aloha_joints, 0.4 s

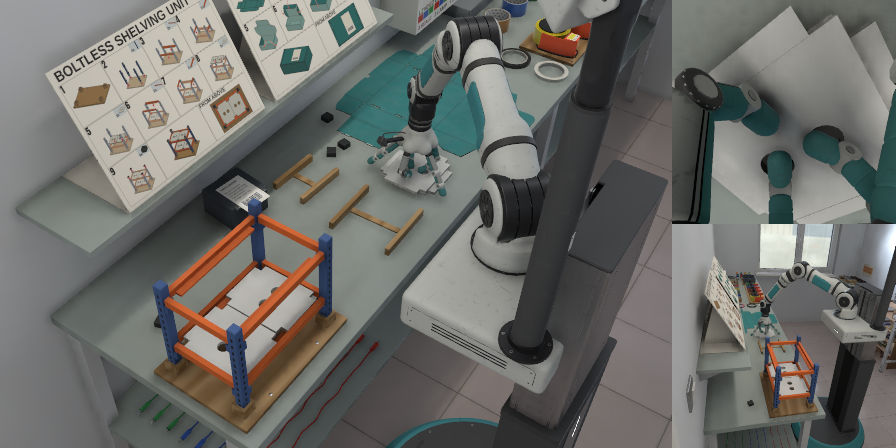R joints 45 64 79 5 41 41, 492 -409 13, 0 9 -100, 0 -100 -9, 25, tips 0 -19 131, 109 -35 133, 14 15 132, -15 15 132, -110 -36 132. Torso joints 824. Base. Camera -273 1051 1417, 41 -59 -70, -82 -57 1
[0.785, 1.109, 1.385, 0.095, 0.708, 0.711, 0.16, 0.000, -0.019, 0.131, 0.109, -0.035, 0.133, 0.014, 0.015, 0.132, -0.015, 0.015, 0.132, -0.110, -0.036, 0.132, 0.824, 0.000, 0.000, 0.000]

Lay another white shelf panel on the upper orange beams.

[0.787, 1.114, 1.380, 0.098, 0.711, 0.707, 0.04, 0.000, -0.017, 0.130, 0.099, -0.032, 0.140, 0.009, 0.012, 0.129, -0.009, 0.012, 0.129, -0.101, -0.032, 0.139, 0.824, 0.000, 0.000, 0.000]
